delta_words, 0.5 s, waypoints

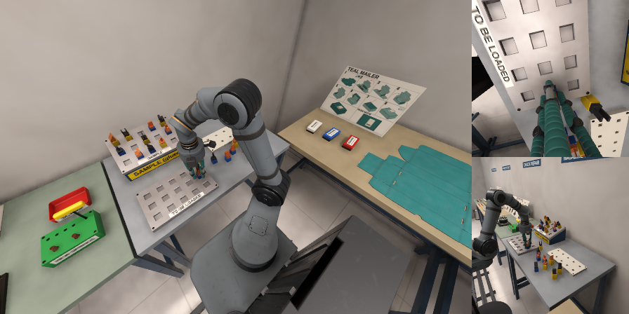R -175 612 426, -1 100 1, -94 -1 34, 30. Base. Camera 653, 0 75 66, 100 0 0

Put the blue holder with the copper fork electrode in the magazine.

R down 5 tipaway 0 close 9 B500501500
